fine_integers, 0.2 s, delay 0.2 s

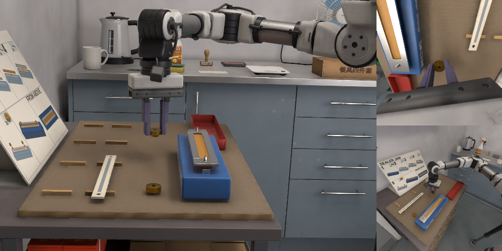R 667 249 77, -1 0 -100, 83 55 -1, 25. Base. Camera 316 1296 349, 25 -94 -23, -96 -26 4
66680,24855,7738,-14819,-27627,102,2520,0,0,0

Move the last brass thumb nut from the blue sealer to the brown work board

66682,24871,3806,-18128,-25549,100,1939,-3,2,0
